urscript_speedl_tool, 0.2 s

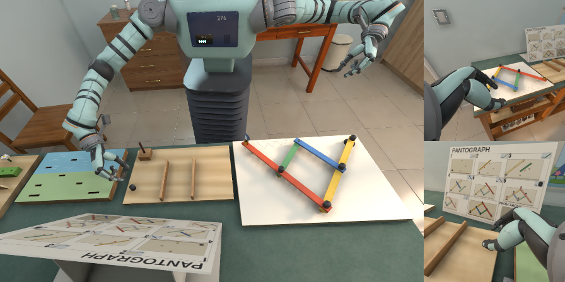R -305 495 316, 68 73 -8, -9 -2 -100, 16, tips 13 19 105, 13 59 105, 5 37 62. L 407 350 583, -64 77 -6, -9 1 100, 16, tips 13 -20 105, 13 -60 106, 5 -37 62. Base. Camera 1380, -5 75 66, 100 7 0

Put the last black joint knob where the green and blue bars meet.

speedl(in_tool([-0.042, 0.058, 0.077, 0.19, 0.00, -0.04]), a=5) # right
rq_move(206) # right
set_thumb([0.000, 0.000, 0.000]) # right
set_index([0.000, 0.000, 0.000]) # right
set_middle([0.000, 0.000, 0.000]) # right
speedl(in_tool([0.000, 0.000, 0.000, 0.00, 0.00, 0.00]), a=5) # left
rq_move(205) # left
set_thumb([0.000, 0.000, 0.000]) # left
set_index([0.000, 0.000, 0.000]) # left
set_middle([0.000, 0.000, 0.000]) # left
set_base([0.000, 0.000, 0.00])
